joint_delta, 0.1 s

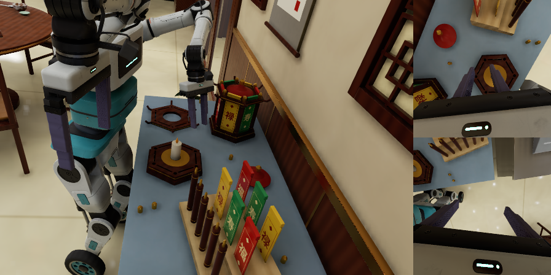R joints 141 -2 89 82 39 98 96, 285 -542 470, 0 0 -100, 0 -100 0, 128. L joints 115 18 -107 110 -83 63 -129, 426 -12 229, 22 -18 -96, -62 -78 0, 42. Torso joints 384. Base. Camera 551 -958 834, -7 82 -57, 97 19 15

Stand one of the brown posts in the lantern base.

R500501500498500502501500 L484442525444491474437500 B500500500
